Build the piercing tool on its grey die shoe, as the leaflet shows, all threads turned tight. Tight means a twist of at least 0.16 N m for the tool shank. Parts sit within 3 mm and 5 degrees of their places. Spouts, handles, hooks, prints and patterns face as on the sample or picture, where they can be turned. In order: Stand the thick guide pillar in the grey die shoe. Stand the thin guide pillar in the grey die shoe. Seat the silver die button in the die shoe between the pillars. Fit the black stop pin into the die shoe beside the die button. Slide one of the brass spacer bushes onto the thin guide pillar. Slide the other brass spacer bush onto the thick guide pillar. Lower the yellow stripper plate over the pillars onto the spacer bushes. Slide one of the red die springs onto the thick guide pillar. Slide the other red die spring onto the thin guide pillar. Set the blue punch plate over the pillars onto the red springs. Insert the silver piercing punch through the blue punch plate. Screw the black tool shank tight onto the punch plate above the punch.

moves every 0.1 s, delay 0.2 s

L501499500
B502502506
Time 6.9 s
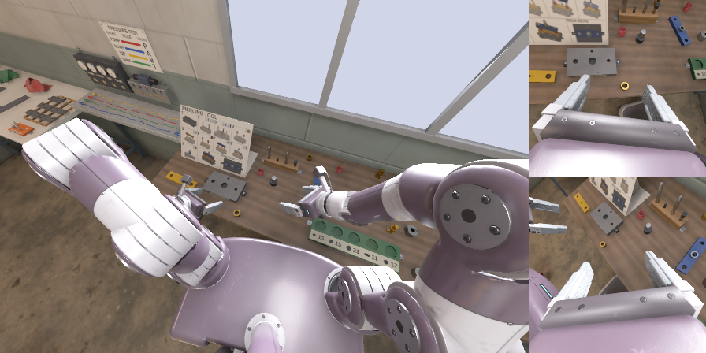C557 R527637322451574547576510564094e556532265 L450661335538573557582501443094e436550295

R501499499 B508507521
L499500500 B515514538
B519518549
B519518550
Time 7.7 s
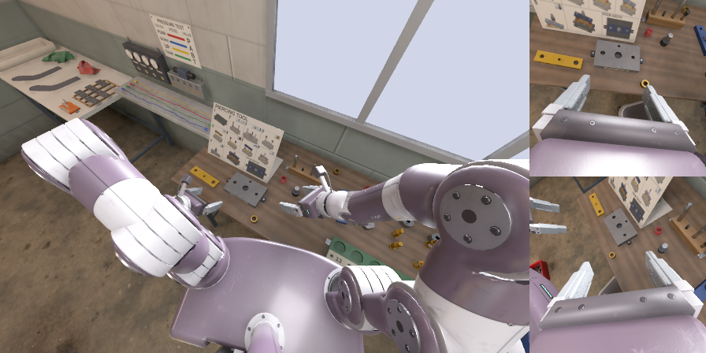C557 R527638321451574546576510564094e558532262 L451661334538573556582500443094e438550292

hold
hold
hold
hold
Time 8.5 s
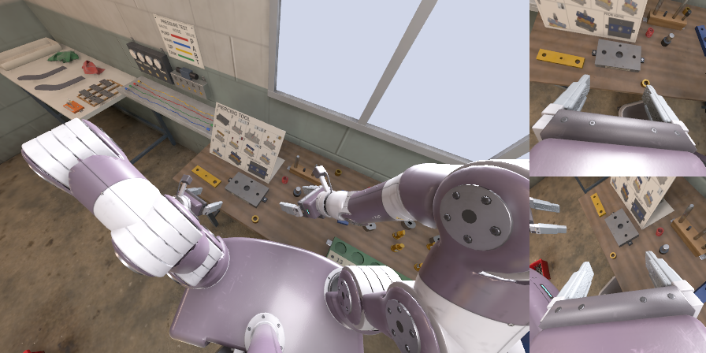C557 R527637321451574547576510564094e556532265 L450661334538573557582501443094e436550294

R500500499500498499500
R498502497500495498500
R497503493501491497500
R496505490502487495500
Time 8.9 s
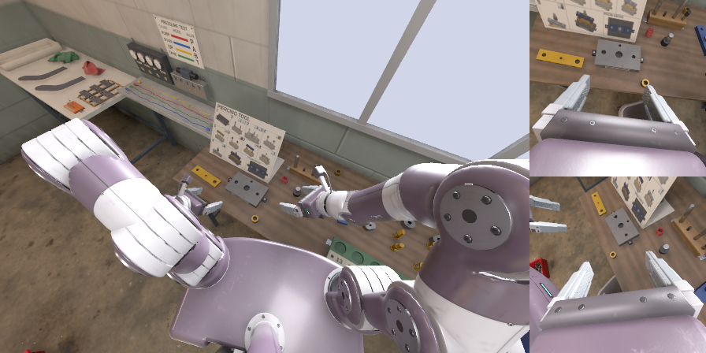C557 R526637321451574546575509566094e556532265 L450661335538573557582501443094e436550295

R496506487502483493500
R496507485502479492500
R497509482502476491500e500501504
R498511480502473490500e499502504
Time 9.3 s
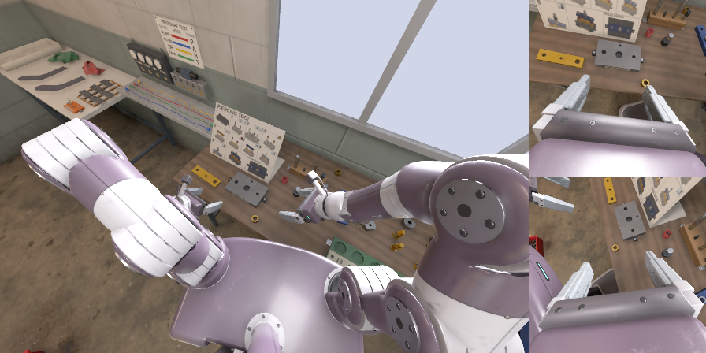C557 R525639317449577538562503578094e556532267 L450661335538573557582501443094e436550295

R501511478503469489500e499502505
R505512477504465489500e499501507
R508513475505462488500e499502508
R513514476505460488500e499502507
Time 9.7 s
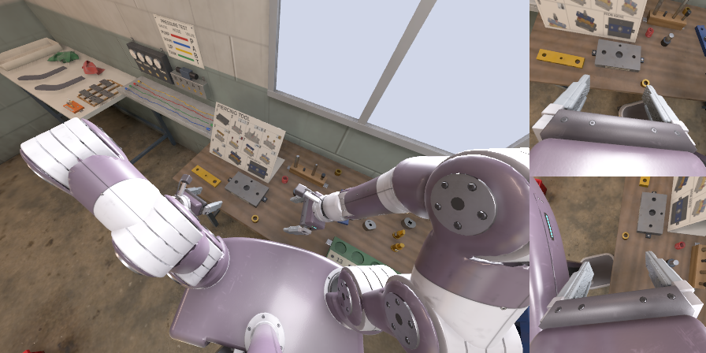C557 R524644307449584517518491598094e556532268 L450660335538573557582501443094e436550294

R518514477505457487500e499504507 Le500500500
R523514479505455487500
R528513482504454487500
R532512486504453488500
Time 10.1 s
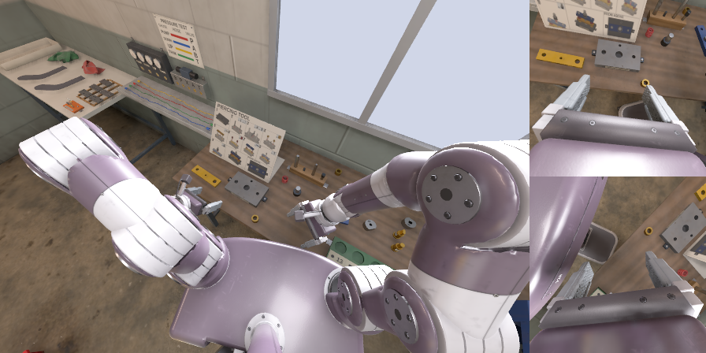C557 R531650297462592496454485587094e555533271 L450660335538573557582501443094e436549294

R535511492504451488500
R537510497504450488500
R537508503504449489500
R535506509503449489500
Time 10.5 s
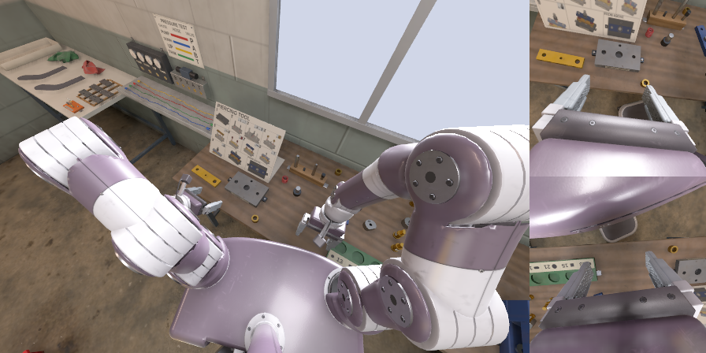C557 R545655293487598483406493532094e555534276 L450660335538573557582501443094e436549294

R533504515502448489500
R529503520501448490500
R525502523501449491500
R520501526501450491500
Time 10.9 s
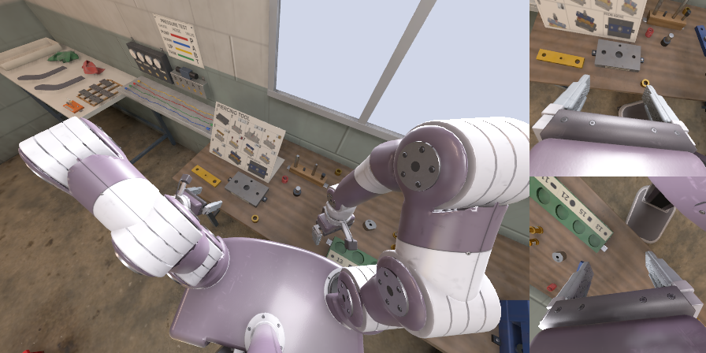C557 R559658298514598488411507455094e554535281 L450660335538573557582501443094e436549294

R515500528500452491500
R510499528499453492500
R505499528499455492500
R500500527499458492500
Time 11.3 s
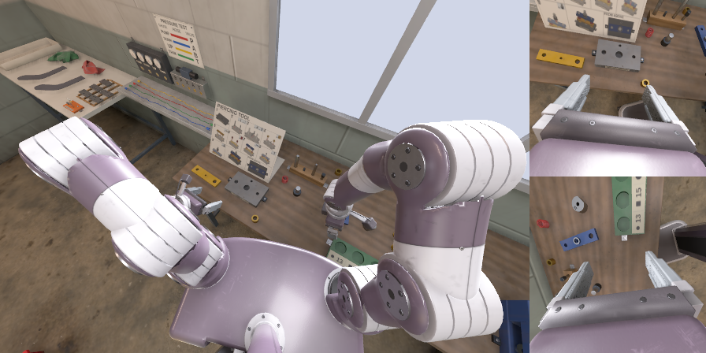C557 R567659308528596503460514410094e553538283 L450660335538573557582501443094e436549294

R497500525499459493500e498503504
R495500522499462494500
R493501519498466494500
R492500516499469494500
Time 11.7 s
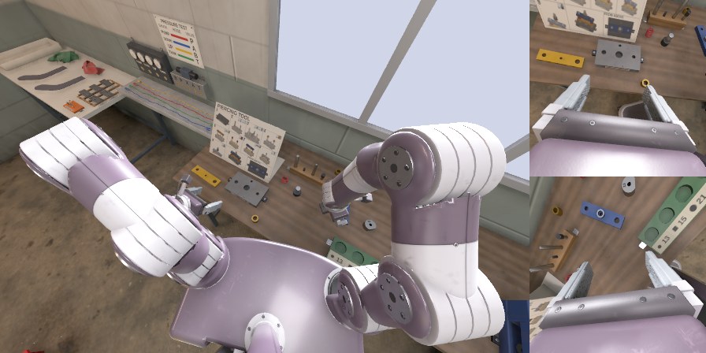C557 R567659320530593520526513404094e552540284 L450660335538573557582501443094e436550294

R492500513499472495500e499503502
R492501511499476496500e499501505
R492501509499480497500
R494501506499483497500
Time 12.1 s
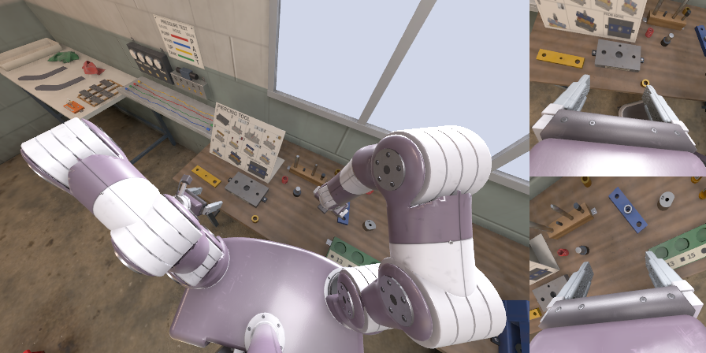C557 R563660327526591532569506428094e552543286 L450661335538573557582501443094e436550295

R496500504499487498500
R497499502500492499500
R498499501500496499500
hold
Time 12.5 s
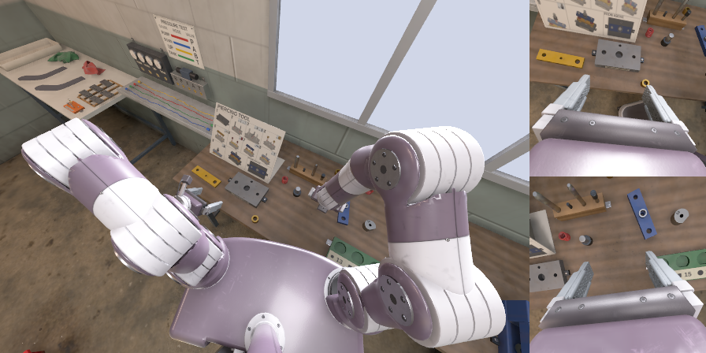C557 R560661331521591536586500450094e552544286 L450661335538573557582501443094e436550295

hold
hold
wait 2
R502499499
hold
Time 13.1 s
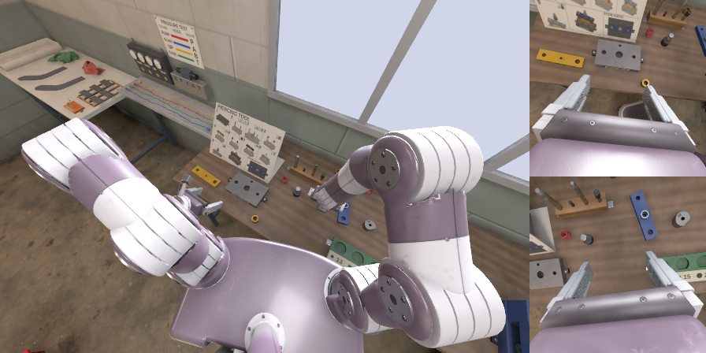C557 R560661331521591537588500452094e551544286 L450661335538573557582501443094e436550295

hold
hold
L501500500500502501500
L504500501501508503500
L510501502504517506500
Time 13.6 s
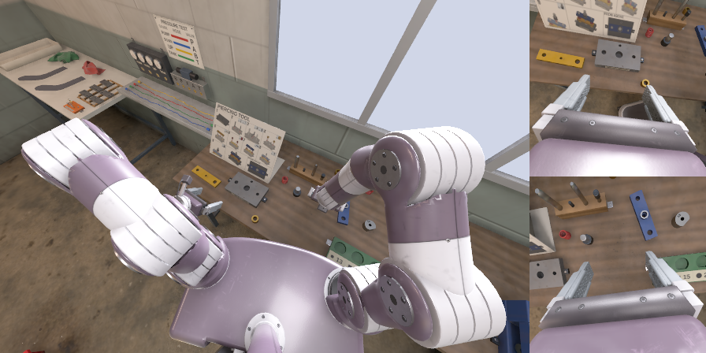C557 R560661331521591537588500452094e552544286 L450661335538573557582501443094e436550295

L515504503506529510500
L519507503509542514500
L521509503512552517500
L523511502516562519500
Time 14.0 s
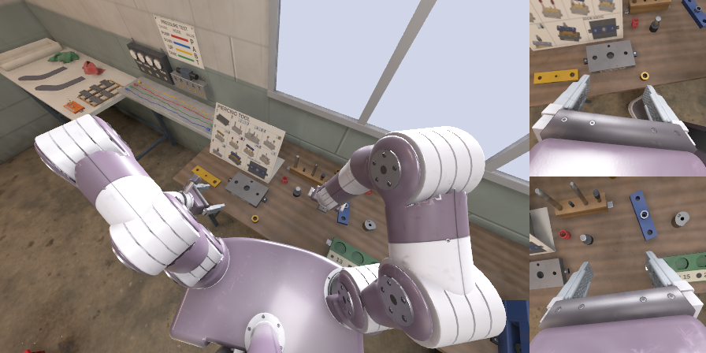C557 R560661331521591537588500452094e552544286 L455663336547575547557514419094e437551298

L521513503519571520500
L518516506522580520500
L514517512525586519500
L513517520526591517500
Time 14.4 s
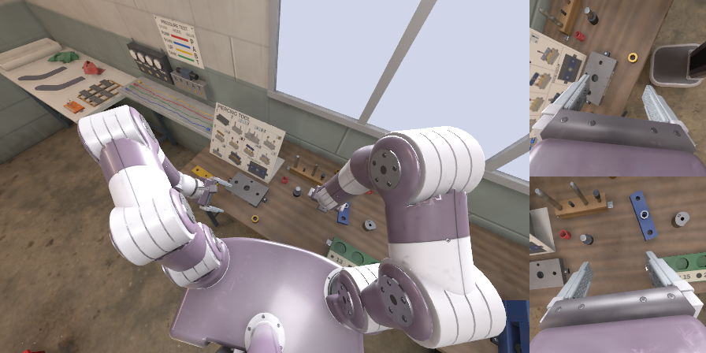C557 R560661331521591537588500452094e552544286 L465668338554583513457541419094e442554308

L515516530526595517500e540514521
Re500498503 L520513541526596516500e545514517
L529507550525596515500e547514512
L541501554522593514500
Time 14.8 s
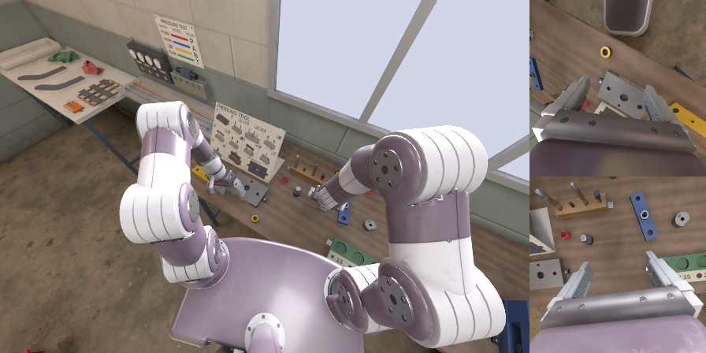C557 R560660331521591537587500452094e552543286 L472675349525596488417528548094e457559320

L553497555521589515500
R500499498 L564491550520582515500
L571487543519575515500
L572485532518565514500
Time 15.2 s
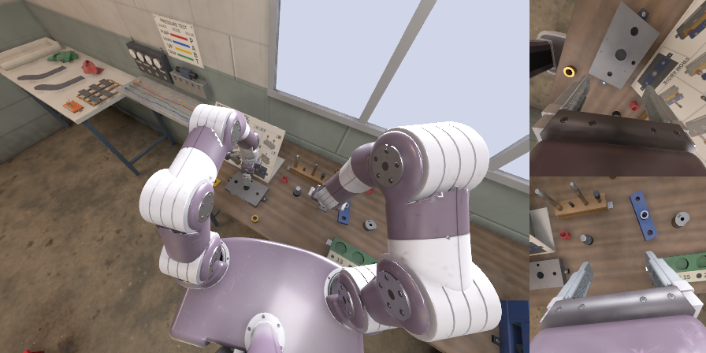C557 R560660331521591537587500452094e551542286 L492676373495600509536494593094e477565325

L568485522516554512500
L560485513514544510500
L546487507511533508500
L529492503507520505500
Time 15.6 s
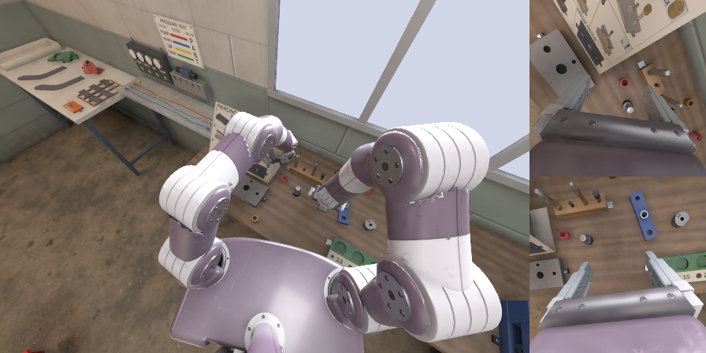C557 R560660331521591537587500452094e551542286 L523669386497592538597494523094e495569322

L512496501503509502500
hold
hold
hold
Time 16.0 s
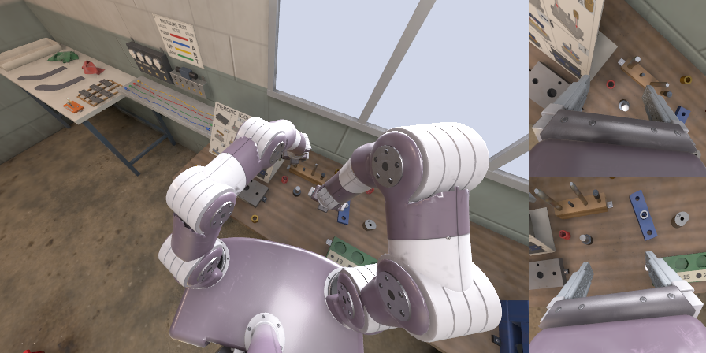C557 R560660331521591537588500452094e551542286 L534667388502588547600501495094e501570320

hold
hold
hold
L498499498
hold
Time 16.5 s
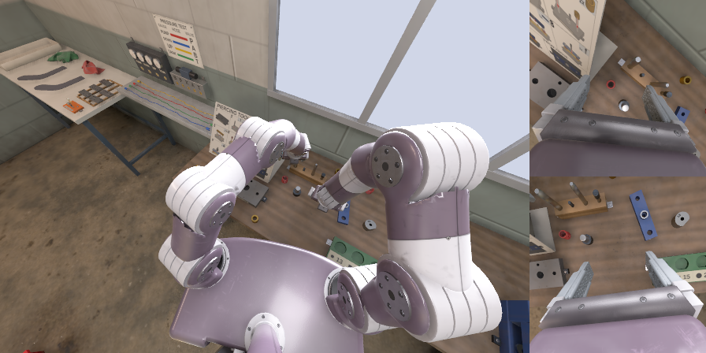C557 R560660331521591537588500452094e551542286 L534667388502588547600500496094e500570320

L499499498
hold
hold
L502502503500500500489
L505505509501500500460
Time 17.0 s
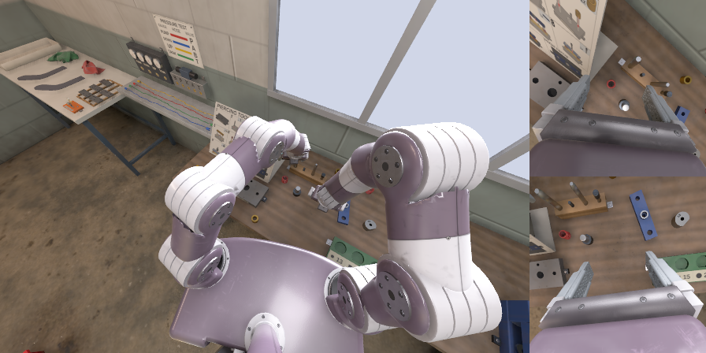C557 R560660331521591537588500452094e551542286 L534666387502588547600500496094e500570319

L511510518501500500460
L515516524500500500474
L517518527
L517516527501500499500
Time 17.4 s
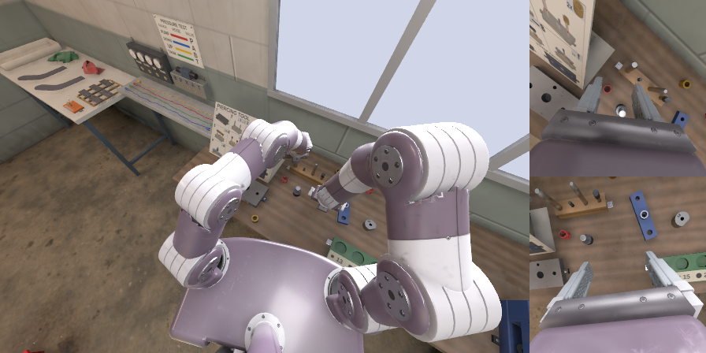C557 R560660331521591537588500452094e551542286 L538670393501588547600501496040e503574323

L512511520
L507507512
L503502505
hold
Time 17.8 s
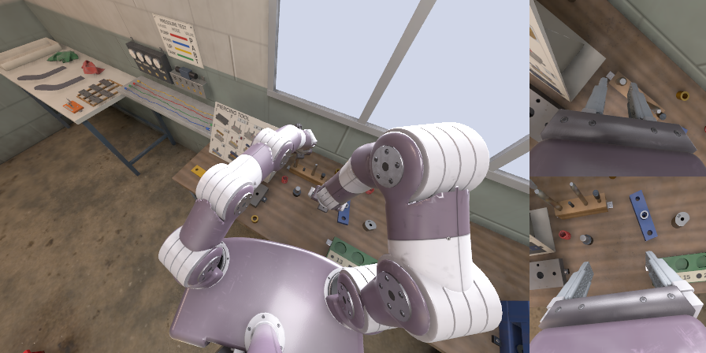C557 R559660330521591537588500452094e551542286 L544677403502588547600500496038e507587329

L500499499
hold
L500500499
L502505501
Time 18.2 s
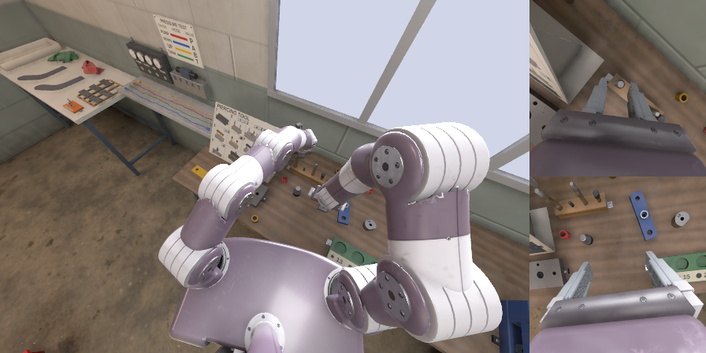C557 R560660331521591537588500452094e551542286 L544677404502588547600500496038e507589331

L504512504
L504520507
L503527508
L502527507
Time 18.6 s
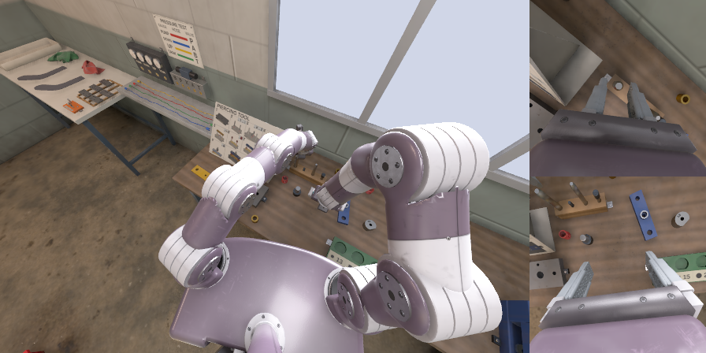C557 R560660331521591537588500452094e551542286 L546681406502588547600500496038e508593332

L500523505
L499516503
L499509501
L500504499
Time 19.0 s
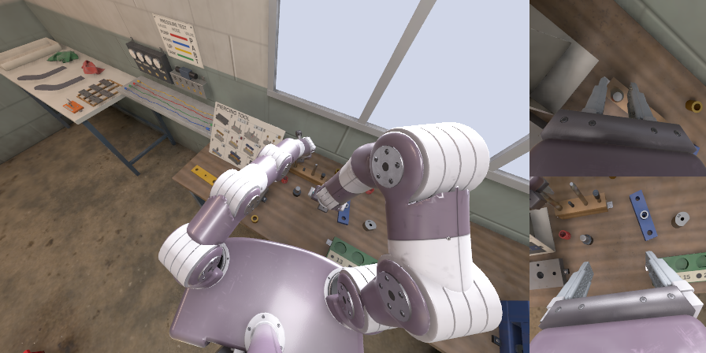C557 R560660330521591537588500452094e551542286 L547692408502588547600500496038e509606334

hold
L499499499
L499498499500500500462
L499499499
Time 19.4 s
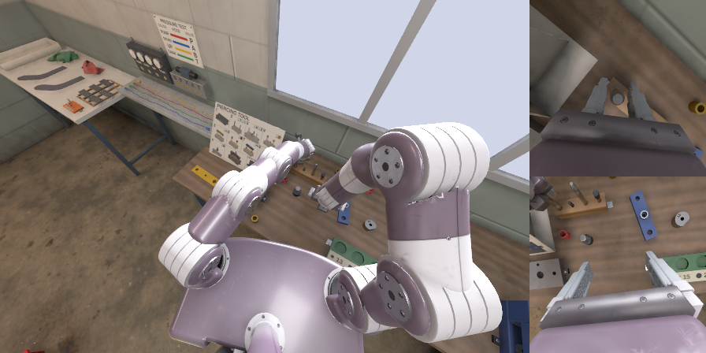C557 R560660330521591537588500452094e551542286 L547695409502588547600500496038e509609334

hold
hold
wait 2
L499493499
L499485499
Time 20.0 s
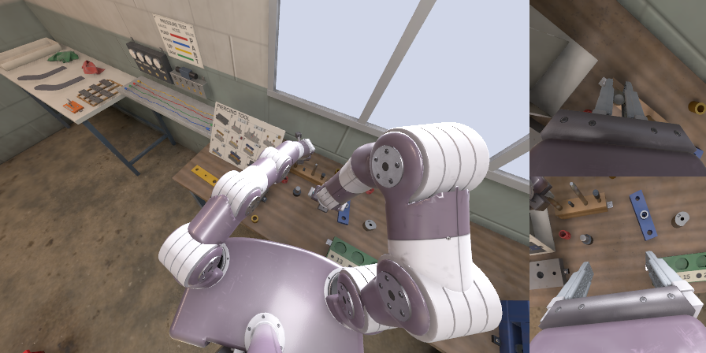C557 R560660331521591537588500452094e551542286 L547695409502588547600500496019e509609334

L500472500
R499499499500500500494 L499461498
R500502506 L498451498
R501505515501500500485 L495447498500499500500
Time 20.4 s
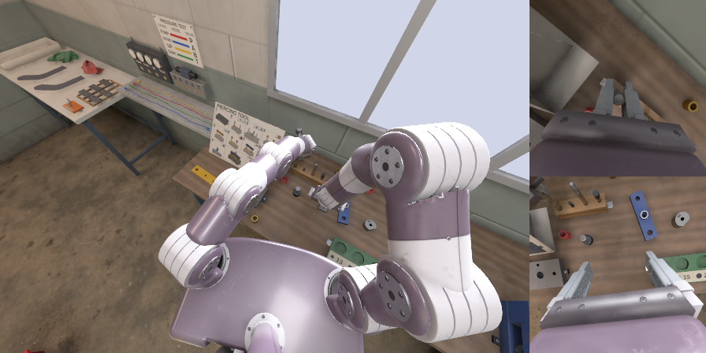C557 R560660330520591537588500452094e551542286 L546687409502588547600500496019e509603333

R502509529501501500500 L490446497500498500500
R504512540501502499484 L484446495500498500500
R505514546 L474451493500497500500
R504514548502501499484 L464457491500495500500
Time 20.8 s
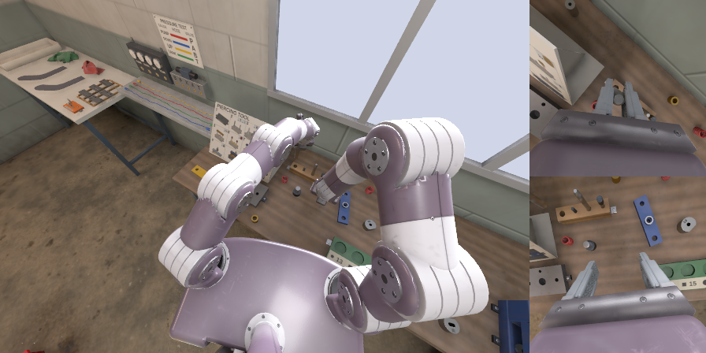C557 R560664340521591537587500451059e551545292 L544665408502588547600500497019e507585332

R504513548503501499500 L456469487500493500500
R504513547502502499493 L449481485499492501500
R504514547502501499500 L446492484499492501500
R505514548502501499500 L446501484500491500500
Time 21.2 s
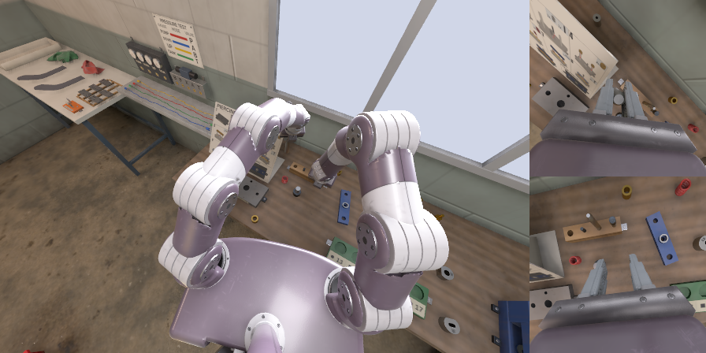C557 R563671361523590538586500449034e552555308 L527650403498588547600499505019e498566325

R505513547502501500500 L446508484500490500500
R505512544502501500500 L446511484499490501500e478498493
R503509534 L447513484499490501500
R502505522502500499500 L448515484500489500500
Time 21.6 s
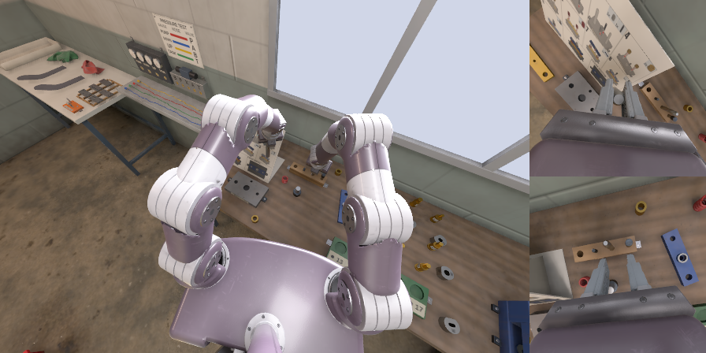C557 R565678382524589538585500447034e553566320 L504652397492588546598499519019e487558321

R501501510 L449519483500489500500
L451524484500489501500
L456529486500489501500
L461535487500490500500
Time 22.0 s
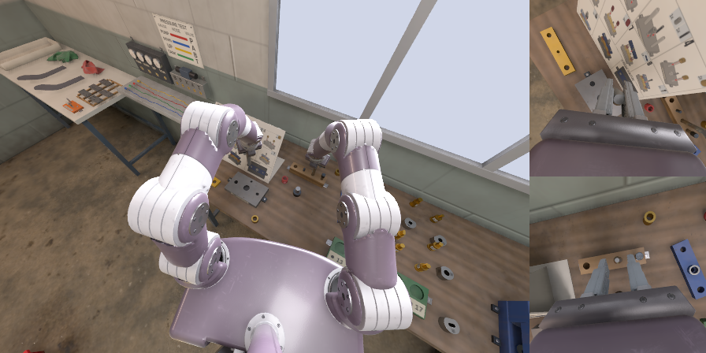C557 R566680390525588539585500447034e553574325 L481660391485588544594499534019e478559318

L470541490500493500500
L478544492500495501500
R500499499 L488536494500497501500
L496523496
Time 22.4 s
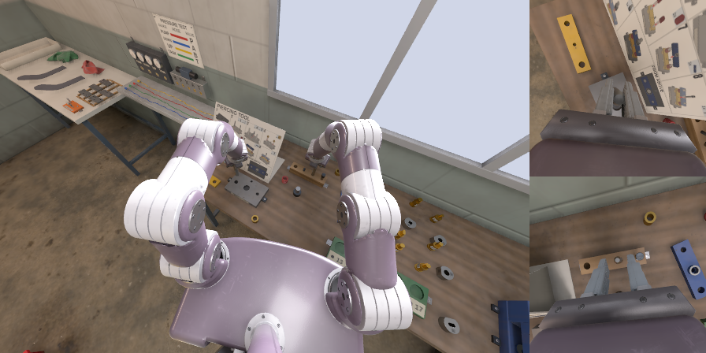C557 R566680391525588540585500447034e553574325 L466677387479588542589500545019e472570319

L499511497
hold
hold
L501498499
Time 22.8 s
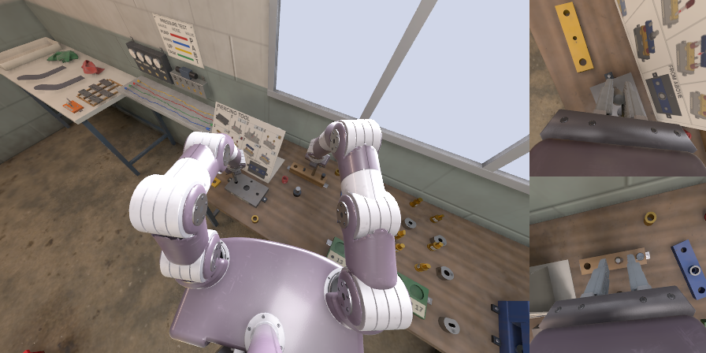C557 R566680391525588540585500447034e553574325 L464687386478588541588500547019e470580321

L501498499500499500500
hold
L501502499
L502507499
L502511499500501499500
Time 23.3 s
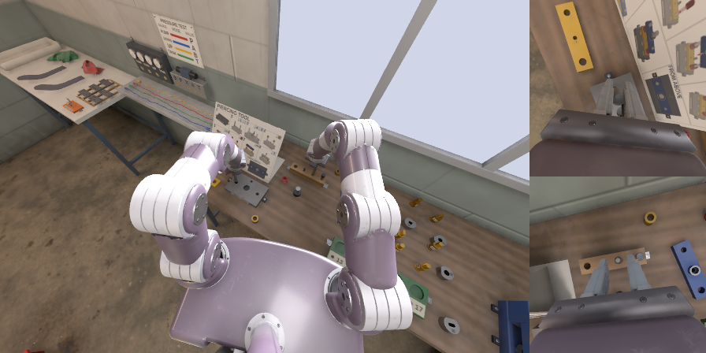C557 R566680391525588540585500447034e553574325 L464687386478588541588500548019e471580321

L501511499
L500509498500500500500
L501511498
L501512498
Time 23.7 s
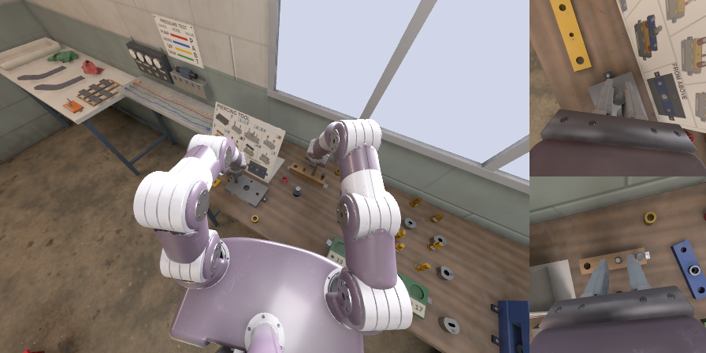C557 R566680391525588540585500447034e553574325 L464691386478589541588500547020e471583322

hold
hold
hold
hold
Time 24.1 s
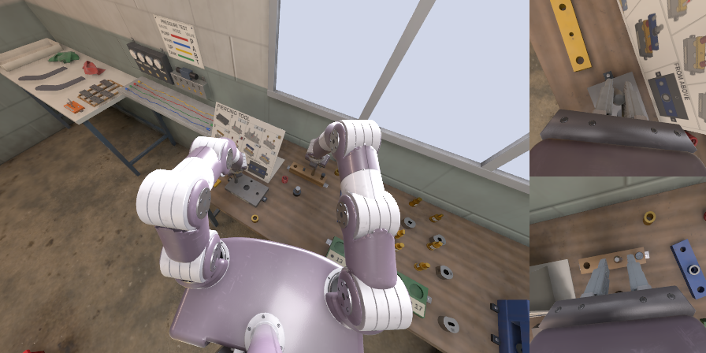C557 R566680391525588540585500447034e553574327 L464692388477588542588501547019e471585324

L500513498
L500517498
L500518498
L501518498
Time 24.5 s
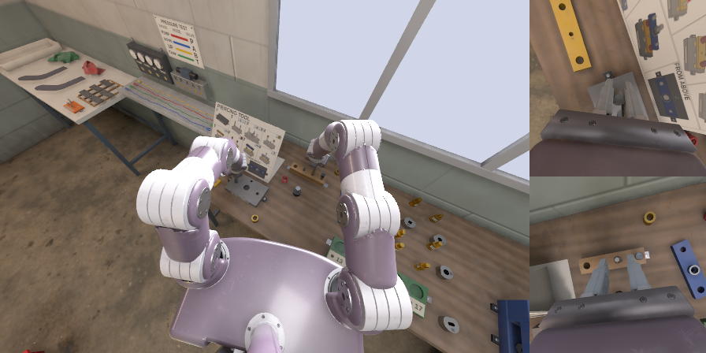C557 R566680392525588540585500447034e553574327 L464692388477588541588501547019e471586324

L501517498
L501515498
L501514498
hold
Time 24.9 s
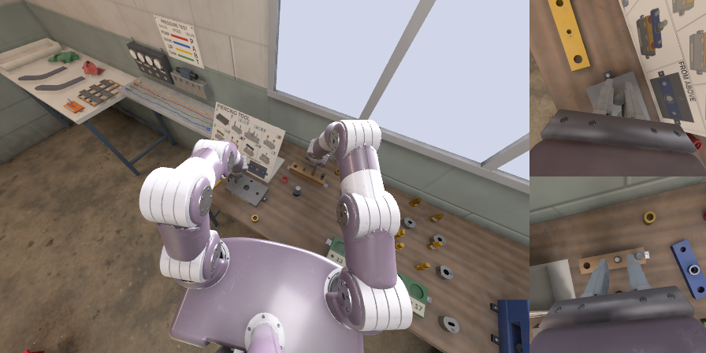C557 R566680391525588540585500447034e553574327 L464695388477588542588501547020e471588324

hold
R502506505 L501510498
R503512507 L501506498
R504520508 L501502498
